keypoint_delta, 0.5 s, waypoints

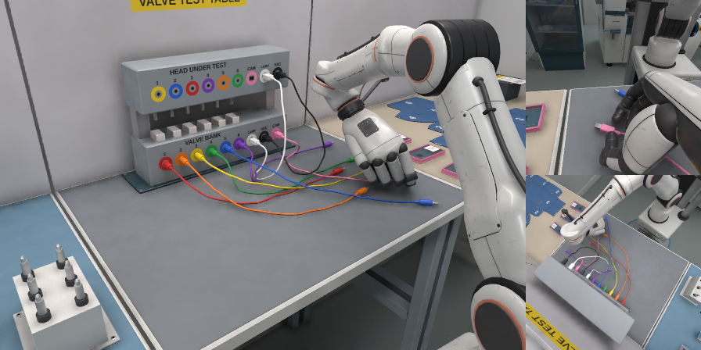R 335 453 872, 49 86 9, 19 -1 -98, 6, tips 24 47 155, 25 86 157, 9 61 105, -14 57 94, -31 55 84. Base. Camera 1312, 1 45 89, 100 -1 0

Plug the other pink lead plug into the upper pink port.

R501513499500499497498500507t501501500i501495499m500500500r500500500l501500500 B500500500
